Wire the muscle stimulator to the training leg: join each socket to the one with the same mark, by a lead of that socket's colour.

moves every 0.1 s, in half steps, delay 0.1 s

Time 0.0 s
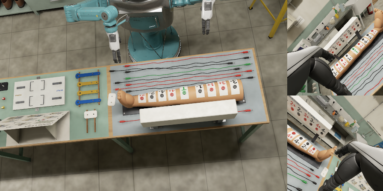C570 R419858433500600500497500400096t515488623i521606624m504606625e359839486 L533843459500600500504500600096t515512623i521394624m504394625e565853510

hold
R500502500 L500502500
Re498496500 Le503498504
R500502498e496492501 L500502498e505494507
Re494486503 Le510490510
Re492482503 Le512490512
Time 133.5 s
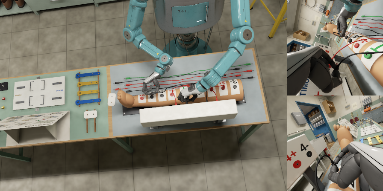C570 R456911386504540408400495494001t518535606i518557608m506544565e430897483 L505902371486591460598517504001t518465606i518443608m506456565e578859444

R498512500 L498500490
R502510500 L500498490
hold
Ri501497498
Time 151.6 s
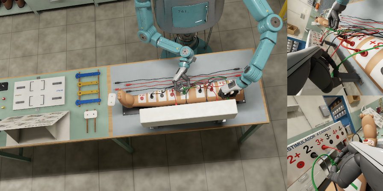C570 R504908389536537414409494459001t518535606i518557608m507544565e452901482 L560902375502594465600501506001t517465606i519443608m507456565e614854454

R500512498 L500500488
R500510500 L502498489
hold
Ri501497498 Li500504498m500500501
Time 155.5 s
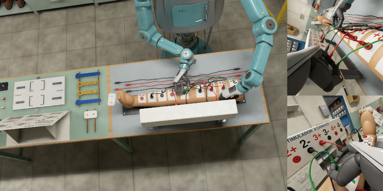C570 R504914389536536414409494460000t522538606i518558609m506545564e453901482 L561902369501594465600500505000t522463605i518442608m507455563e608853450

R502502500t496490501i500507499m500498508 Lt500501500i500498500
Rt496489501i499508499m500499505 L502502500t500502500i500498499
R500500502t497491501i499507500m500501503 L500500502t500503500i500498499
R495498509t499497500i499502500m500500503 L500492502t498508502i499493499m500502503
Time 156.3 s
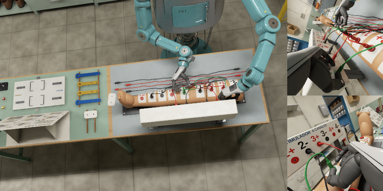C570 R502912395536537414409495459012t517528606i517566607m506543574e449902487 L561896371502594465600501506011t519471607i518434608m507456571e612850451

R449466546512488520500 L513472552500480498500t499500500
R436470542515486526500e414488517 L521484563498474500500m500500502
R429476537517484529500t500502500i500498500e408478510 L528494566498470500500t499498500i500502500
R426484531517482529500t500505498i501495498m500500499e408472510 L532500567500470500500t500495498i501504498
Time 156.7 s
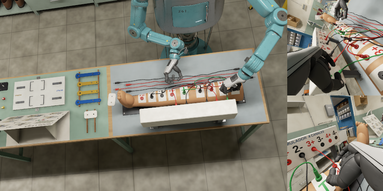C570 R489906404537552423415484449011t518528606i517565608m506543574e432899491 L566892383509593464597499524011t518471607i517435608m507457574e626849461

R426490529517484529500t500502500i500498500m500500501e410464510 L534502567500470500500t500498500i500502500
R428498527517484529500t500505498i501495498m500500499 L534506567500470500500t501495498i501505498m500500499
R427500521517482529500t501511495i502489495m500500497 L534508563498468500500t500501501i500499501m500500501
R426506519517482529500t500499500i500499500m500501500 L533512561500468500500t500497499i501504499m500500499
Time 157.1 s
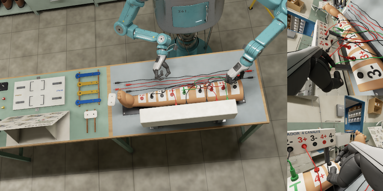C570 R473906410533569435428474436001t518535604i519559605m506543573e412890494 L573893397518592466589500545004t518467605i518439606m507457574e636848474

R424510518517484529500t500496502i499505502m500500501e415432503 L531514558500470500500t499503501i499498501m500500501
R424514516517484529500 L528518556500470500500
R423516514519484529500i499504502m500500501 L528520554500468498500i499497501
R425520513519484529500 L527524550500468498500
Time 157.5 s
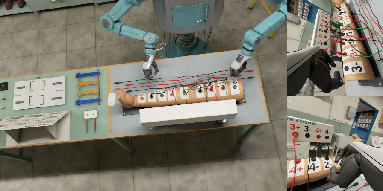C570 R458909414525581447441469426007t518532606i518563607m506543574e399879494 L579896408524592470578500562007t517469606i518437607m507457574e641848482

R425522511517482527500 L525528548500470498500
R425524511517482527500 L523534547500470498500
R425526511519484529500 L523536547498468498500
R426526509519484529500 L522540545498468498500
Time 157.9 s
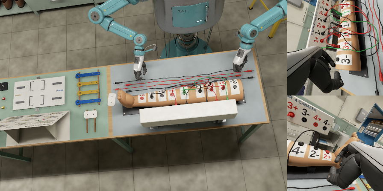C570 R442914417513591460458469415007t518531606i518564608m506544574e387861495 L584902419532591475562499578008t517470606i518436607m507457574e644849490

R428528509519482529500 L522542543500468498500
R431528510517482529500 L519546539500470498500
R431530510517484529500 L516550536500470498500
R432530508519484529500 L512552534500468498500
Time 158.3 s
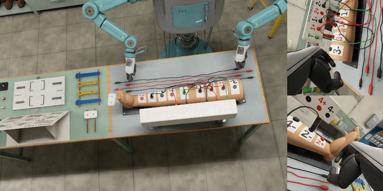C570 R426920419497596474476474407007t518531606i518564608m506544574e382847495 L589911428538591482543500590008t517470606i518436607m507457574e644853494

R434530508519482529500 L510554531500468498500e485534497
R437530509517482529500 L502554524500470498500
R437532509517484529500 L497554519500470498500
R441532509517484529500 L492556514502468498500
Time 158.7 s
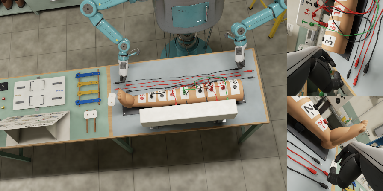C570 R409928422476596486494484401007t518531606i518564608m506544574e381841495 L590924435542590492518500598008t517470606i518436607m507457574e639863494

R446534507519484527500 L487554506499468496500
R456536506519482527500 L484550501499470496500
R466536504517484527500 L484544499500474498500
R480522502509490519500 L489526498500484498500
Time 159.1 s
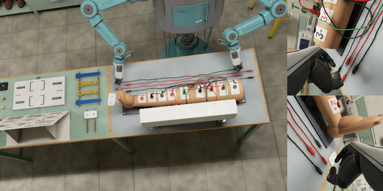C570 R399935423458590494509498400007t518531606i518564608m506544574e381845495 L588935436545589502496500600008t517470606i518436607m507457574e630875491

R494508501 L496508499
hold
hold
hold
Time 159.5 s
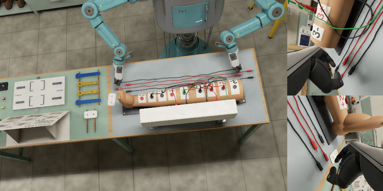C570 R398936424455589495510500401007t518531606i518564608m506544574e382846495 L587936436546589503493500600008t517470606i518436607m507457574e628876490

hold
L502500500
R504500499 L504500499 B500499500
R506500501 L506500501 B500497500
R508500501 L508500501 B500496500
R510500500 L510500500 B500494500
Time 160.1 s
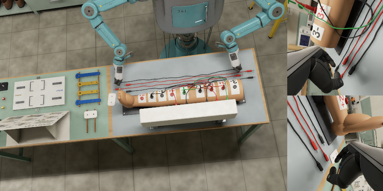C570 R398936424455589495510500401007t518531606i518564608m506544574e381846495 L587936436545589503494500600008t517470606i518436607m507457574e628876491

R514500500 L514500501 B500493500
R516500501 L516500501 B500491500
R521500502 L518500501 B500490500
R523500502 L523500502 B500489500
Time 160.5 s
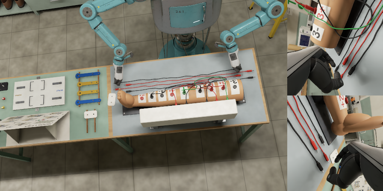C570 R398936424455589495510499401007t518531606i518564608m506544574e379848494 L587936436545589503494500600008t517470606i518436607m507457574e627874491

R525500502 L525500502 B500488500
R525500502 L527500501 B500487501
R529502501 L529500501 B500487501
R529500501 L531500503 B500486500
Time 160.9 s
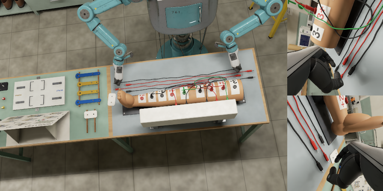C570 R398936423455589495510499401007t518531606i518564608m506544574e374851494 L587936436545589503493500600008t517470606i518436607m507457574e625871493

R531500501e507516493 L531500503 B500485500
R531500503 L531500503 B500484500
R533500502 L533500502 B500484500
R533500502 L533500502 B500484500
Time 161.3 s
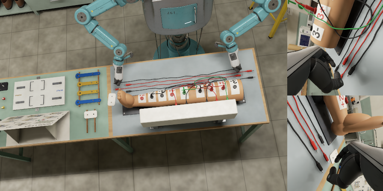C570 R398936423455589495511500401007t518531606i518564608m506544574e368856492 L587936436545589503493500600008t517470606i518436607m507457574e621866497

R533500502 L535500502 B500484500
R535500502 L533500502e516474507 B500484501
R533500502 L533500502 B500484501
R531500503 L533500500 B500484500
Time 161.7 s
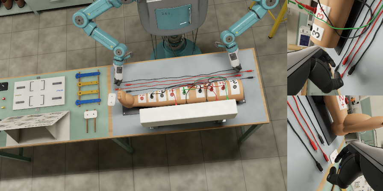C570 R398936423455589495511499401007t518531606i518564608m506544574e364860491 L587936436545589503493500600008t517470606i518436607m507457574e618862498

R531502503 L531500503 B500484500
R531500501 L529500503 B500485500
R529500501 L529500503 B500486500
R529500501 L529500501 B500487500
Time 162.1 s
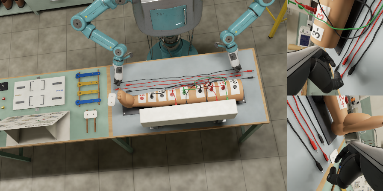C570 R398936423455589495511499401007t518531606i518564608m506544574e360865489 L587936436545589503493500600008t517470606i518436607m507457574e614858500

R527500501 L527500501 B500487500
R523500502 L523500502 B499488500
R521500502 L520500500 B499490500
R519500503 L518500501 B500491501
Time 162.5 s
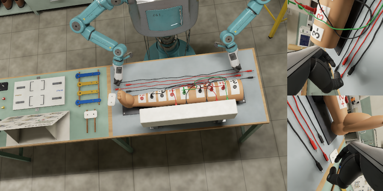C570 R397936423455589495511499401007t518531606i518564608m506544574e357870488 L587936436545589503493500600008t517470606i518436607m507457574e609854502

R516500501 L516500501 B501492501
R514500500 L514500500 B500494500
R510500500 L510500500 B500495500
R509500503 L509500503 B500496500
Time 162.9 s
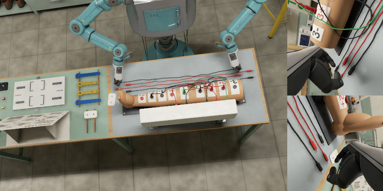C570 R398936423455589495511500401007t518531606i518564608m506544574e356872487 L587936436545589503493500600008t517470606i518436607m507457574e607852503

hold
hold
hold
hold
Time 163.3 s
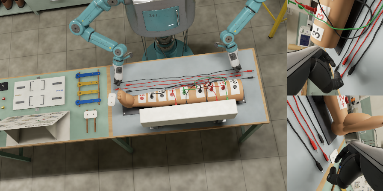C570 R398936423455589495511500401007t518531606i518564608m506544574e356873487 L587936436545589503493500600008t517470606i518436607m507457574e606852503

R500500500
hold
hold
R500512500500502500500 L500518500
R498526500500504500500 L500536498
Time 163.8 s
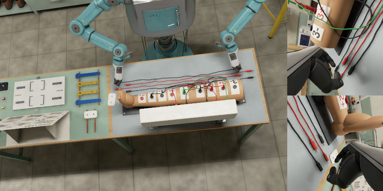C570 R398936423455589495511500401007t518531606i518564608m506544574e356873487 L587936436545589503493500600008t517470606i518436607m507457574e606852503

R498532500500504500500 L500546498
R498532498500504500500 L502546498500502500500
R498532498500504500500 L502538500
R498530500 L500528502
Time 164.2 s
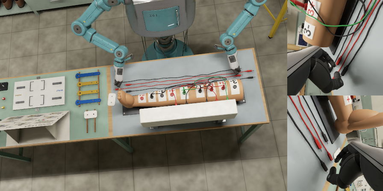C570 R397942423455589496508500400007t518531606i518564608m506544574e358876487 L587944436545589503493500600008t517470606i518436607m507457574e604857502

R500528500500502500500 L500518502
R500526500 L499512504
R500522500 L499508514
R500518500 L498504523
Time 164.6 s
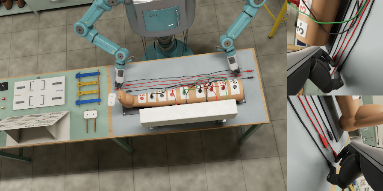C570 R397949423455589497506500400007t518531606i518564608m506544574e361879488 L587949436545589503494500600008t517470606i518436607m507457574e603860502

R500512500 L498502525
R500510500 L500506520
R500508500 L500512510
R500506502 L502514498
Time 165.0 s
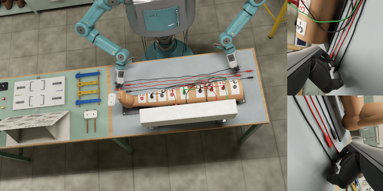C570 R397951423455589497506499400007t518531606i518563607m506544574e361880488 L587950441545589503494500600008t517470606i518436607m507457574e604860504

R500506502 L499512496
hold
Rt500499501
Rt500502501i500498501 Lt501498500i500502501
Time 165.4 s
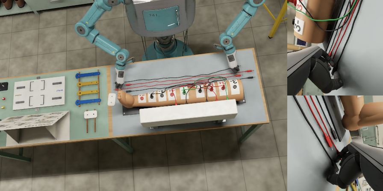C570 R397951423455589496506499400007t518531606i518563607m506544574e361880488 L587951441546589503494500600008t517470606i518437607m507457574e603860503

Rt500505501i501496501 Lt501495500i500504501
Ri501495500
Rt500503500 Li500504501
Ri500495500 Li500504500
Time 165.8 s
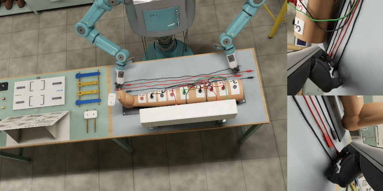C570 R397951423455589496506499400003t517535607i518561608m506544574e361880488 L587951440545589502494501600003t518466606i518439607m507457574e603860503

Rt501497500i500499500 Lt500499500i501505500
Rt501499499i500498499m500500499 Lt500502500i500501500
Rt501502498i501497498m500500497 Lt500500499i500502499m500500498
Rt501504498 Lt501497498i501503498m500500497
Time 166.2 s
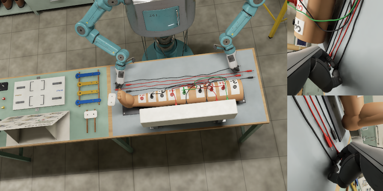C570 R397951423455589496506499400002t517534605i518559607m506544574e361880488 L587951440545589502494501600002t517466606i518441607m507457574e603860503

Rt501504499i501496499m500500497 Lt501496498m500500497
Rm500500497 Lt501495498i501504499m500500497
Rm500500497 Lm500500497
Rt500504499i500495499m500500497 Lm500500497
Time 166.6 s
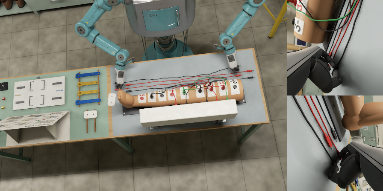C570 R397951423455589496506499400001t518535605i519558606m507544570e361880488 L587951440545589502494500600001t518465605i519442606m507457571e603860503

Rm500500497 Li500505499m500500497
Rm500500497 Lm500500497
L498504502
R499498508t501505498i501495498m500500497 L499496508t501495498m500500497
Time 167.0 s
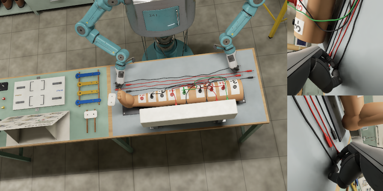C570 R397951423455589496506499400001t518535606i518558607m507544566e361880488 L587951440545589502494501600000t518465605i518442607m507457567e603860503

R501488518i501494498 L497488515t501494498i501505498m500500497
R501480538t501506497m500501498 L497480527t501495498i501505498
R498478559t500504498i501496498 L495478541t500497499i500503499m500499498
R498480578t500502499i501498499e473474529 L494478556t500498499i500502499m500499500
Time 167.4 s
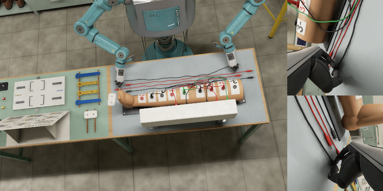C570 R397949427455589497506500400001t518535606i518558608m507544563e360879490 L586949443545589503494500600000t518465606i519442607m507457564e604858505

R500480581500498500500m500500501 L488478559498498502500m500499501
R509472549502488500500t500503499i500497499m500500502 L466470538492494510500m500500502
R516464509502476500500 L442462514487488519500
R519460482502468500500 L425460491483484527500
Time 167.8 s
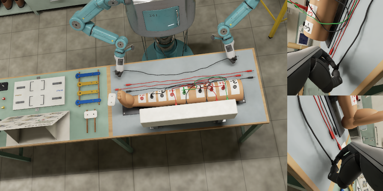C570 R398943441455589494513500401001t518535606i519558608m507545564e353871495 L580943454541591500491504600001t518465606i518442607m507456565e607853510

R518460474504466497500t500502499 L420464476481484530500
R517458471504466497500 L419468468481484528500e489530484
R517458471502466498500 L419468466479484528500
R517460469502468498500 L418468462479484530500
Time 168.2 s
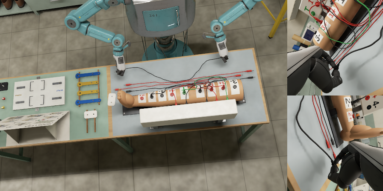C570 R402934436459590485537501407001t517535606i518557608m507545565e349863491 L563935449522597491477515596001t518465606i518442607m507456565e604859507

R517460469502468498500 L418470464481484530500m500500501
R516460467502466498500 L418468464479482530500
R516460465502466498500 L417466466479482530500
R516460465502468498500 L417464466479484530500t501496499i501503499m500500499e457558477
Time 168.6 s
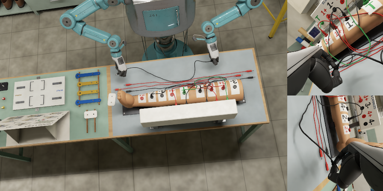C570 R406927429464591478556502417001t517535606i518557608m507545565e346857489 L547929441504598479463521590001t518465606i518442607m507456566e600867504

R516458467502468498500 L417462466481484528500t501496498i501504498e452558472
R517454471502466498500 L419460466481484530500i501503499m500499498
R517450473502466498500 L421458465479484530500t500498499i500502499m500500499
R520446478502466498500 L423458465481484530500t500497499i500503499
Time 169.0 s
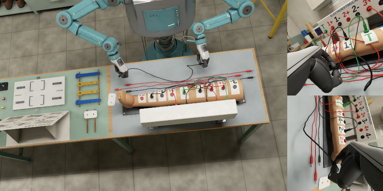C570 R410916421473591470576502436001t517535606i518557608m507545565e344848485 L526920432485591462445524580001t518465606i519442608m507455564e586883498

R521442482502468498500 L424458463481484530500t500496498i500504498e434548471
R524438486502468498500 L428456460481484530500t500498499i500502499
R524436488500466498500 L430454460481486532500m500500501
R525434492500466498500 L432456459481486532500
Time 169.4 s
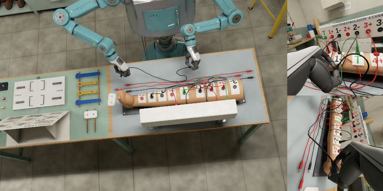C570 R415905418480592466588501453001t517535606i518557608m507545565e343844483 L512911425473582449433522571001t518465606i518442608m507456564e575890493

R525434492500466498500 L434460461479484530500e429526476
R526440485500466500500 L436466461479484530500t501497499m500500501e429522476
R526448475500466500500m500499501 L436474463481486530500e428518482
R528460465502466500500t500503499i501497498 L435482467481484530500e427518489
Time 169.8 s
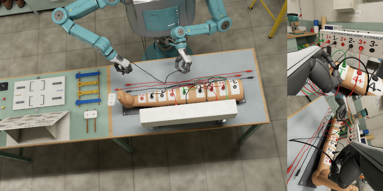C570 R421890414491592461598501479001t517535606i518557608m507545565e344842478 L495901414462564433420514558001t518465606i518442608m507456565e555897487

R526468455502468500500i501496497m500500499 L438490470479484530500e430514492
R524476451502470500500t500504499i501495497 L445504475479484530500e439512499
R521478456500476498500t501505498m500501498 L456514479481484528500
R514486475500486498500t501506498i501494497 L476510488489490518500
